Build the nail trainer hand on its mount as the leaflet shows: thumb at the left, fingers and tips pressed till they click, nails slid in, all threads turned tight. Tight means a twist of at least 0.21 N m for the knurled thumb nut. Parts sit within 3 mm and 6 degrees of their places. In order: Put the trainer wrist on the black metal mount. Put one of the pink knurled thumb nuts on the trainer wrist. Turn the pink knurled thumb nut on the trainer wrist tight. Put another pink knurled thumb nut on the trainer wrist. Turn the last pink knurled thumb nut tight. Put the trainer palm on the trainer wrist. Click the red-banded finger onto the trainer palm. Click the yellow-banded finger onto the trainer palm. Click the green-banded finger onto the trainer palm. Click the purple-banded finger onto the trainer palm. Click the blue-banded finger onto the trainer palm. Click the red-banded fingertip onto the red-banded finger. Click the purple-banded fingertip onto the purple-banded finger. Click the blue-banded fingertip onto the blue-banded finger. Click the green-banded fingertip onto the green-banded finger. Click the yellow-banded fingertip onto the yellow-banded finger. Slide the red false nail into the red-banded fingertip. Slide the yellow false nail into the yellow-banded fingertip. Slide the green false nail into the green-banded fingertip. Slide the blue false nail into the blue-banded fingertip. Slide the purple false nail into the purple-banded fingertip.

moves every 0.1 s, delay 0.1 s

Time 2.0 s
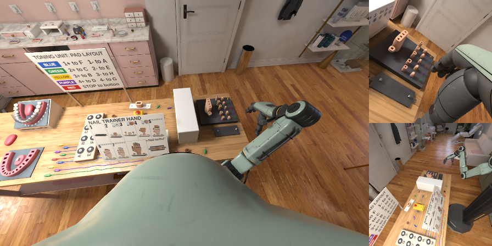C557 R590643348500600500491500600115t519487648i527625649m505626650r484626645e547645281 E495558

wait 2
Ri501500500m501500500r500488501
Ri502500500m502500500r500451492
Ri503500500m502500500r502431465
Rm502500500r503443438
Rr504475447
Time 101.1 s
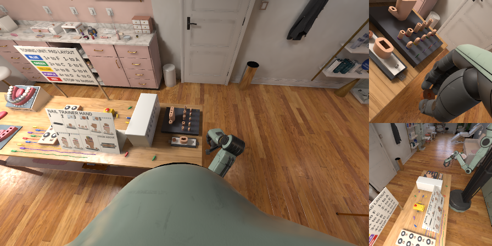C554 R540680342501600499479501598018t520536648i531572650m508574649r486551568e505663253 E494555

R473508524501482501500
R473508525501483501500
R473508525501483501500
R474509524500483500500
R477511520500485500500
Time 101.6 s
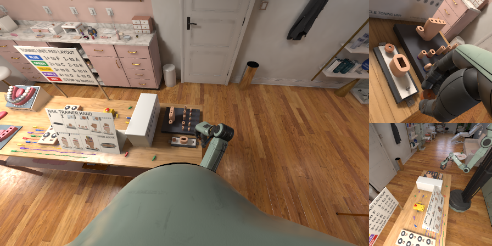C554 R525685355500600500448501586018t520536648i531572650m508574649r486551568e508662261 E494555

R482514516501489501500
R490517510501494501500
R496518504
R499512501
hold
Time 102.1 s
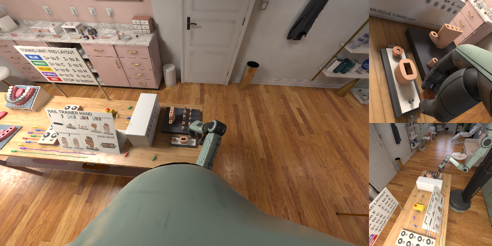C554 R518693361500600499437501577018t520536648i531572650m508574649r486551568e509661266 E494555

hold
R497505497501498500500
R495511494
R496515495500499500500
R498516498
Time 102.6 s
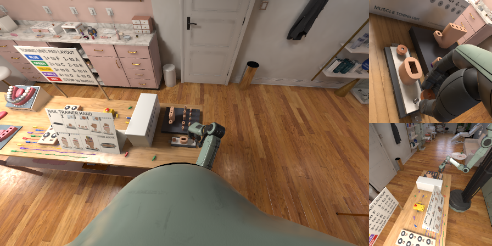C554 R517697360500600500435500576018t520536648i531572650m508574649r486551568e508662264 E494555

R500511500
hold
hold
hold
R499502501500499500500
R499504501
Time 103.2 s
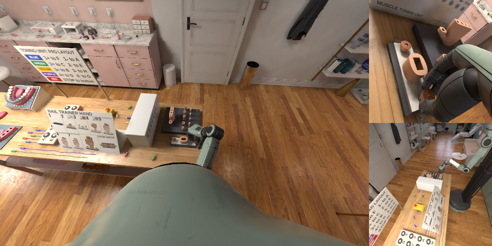C554 R517701360500600500435500576018t520536648i531572650m508574649r486551568e507662263 E494555

R499505501
R500506500
R500506500
R500505500
hold
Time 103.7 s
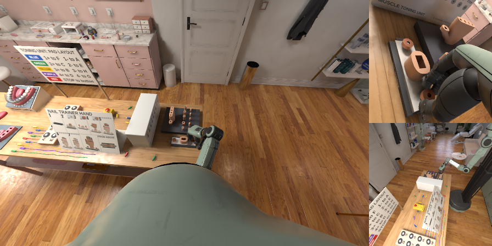C554 R516704360500600500435500576018t520536648i531572650m508574649r486551568e507662263 E494555

hold
hold
R500500501500515500500
R500500501500531500500
R500500500500535500500t501515496i499494498m499494498
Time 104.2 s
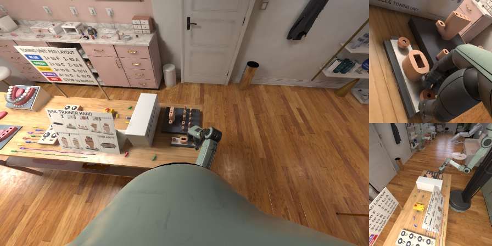C554 R516704360500600499447500585018t521536649i531572650m508574649r486551568e506662260 E494555

R500500500500532500500
R500500500500530499500
R500500500501529499500t502514496
R501500500501522500500t501507498i499497499m500497499
Rt500499500i500501500m501500500
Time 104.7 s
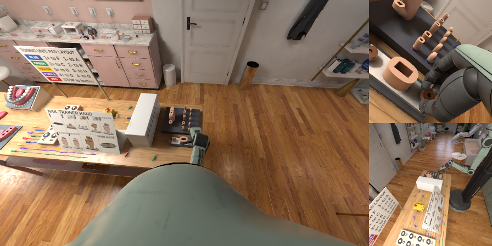C554 R516704360499600500503500600018t520536648i531572650m508574649r486551568e501663248 E494555

R500500500m500501500
Ri500501500
Rt500500499i500501500m499501500
Rt500499500i500502500m500502500
Rt500495500i500506500m500505500r500499501
Rt500492500i500511500m500509500r500498506
